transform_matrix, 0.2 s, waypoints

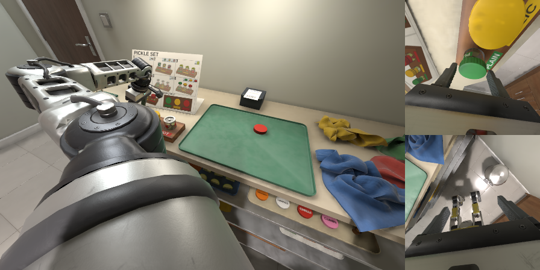R 372 -156 315, 0 0 -100, 0 -100 0, 110. L 77 742 81, -28 31 -91, -75 -66 0, 69. Base. Head 63 42. Camera 79 74 438, 34 66 -67, 89 -46 0
right matrix: 1.000 0.000 0.000 0.372 0.000 -1.000 -0.001 -0.156 0.000 0.001 -1.000 0.315; gripper: 0.110
left matrix: 0.601 -0.750 -0.275 0.077 -0.681 -0.662 0.315 0.742 -0.418 -0.002 -0.908 0.081; gripper: 0.069
base: 0.000 0.000 0.000
head: 1.091 0.728

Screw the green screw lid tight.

right matrix: 1.000 0.000 0.000 0.372 0.000 -1.000 -0.001 -0.156 0.000 0.001 -1.000 0.316
left matrix: 0.783 -0.560 -0.271 0.076 -0.530 -0.828 0.182 0.742 -0.326 0.001 -0.945 0.082
head: 1.089 0.727
